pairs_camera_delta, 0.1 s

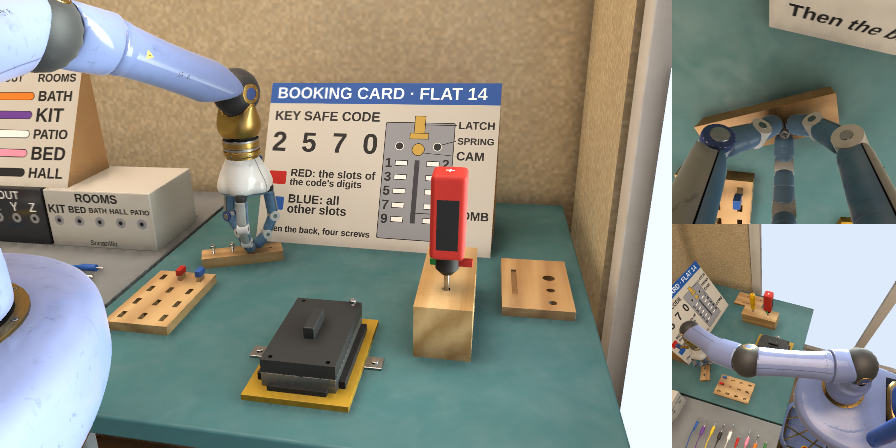R -144 29 1062, 4 93 36, 82 17 -55, 7, tips 0 -11 146, 10 6 146, -10 6 146. Base. Camera 1197, -4 -93 -36

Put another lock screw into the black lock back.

grip=-5 thumb thumb_x=+0 thumb_y=+2 thumb_z=-2 index index_x=-3 index_y=-2 index_z=-2 middle middle_x=+3 middle_y=-2 middle_z=-2
